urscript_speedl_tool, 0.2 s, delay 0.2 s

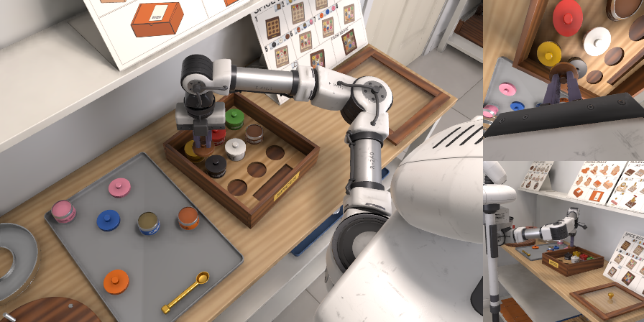R -90 849 655, -1 100 -1, 100 1 4, 14. Base. Camera 967, 1 82 58, 100 -1 0

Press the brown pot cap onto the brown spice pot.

speedl(in_tool([0.127, 0.190, 0.006, 0.00, 0.00, 0.00]), a=5)
rq_move(255)
set_base([0.000, 0.000, 0.00])
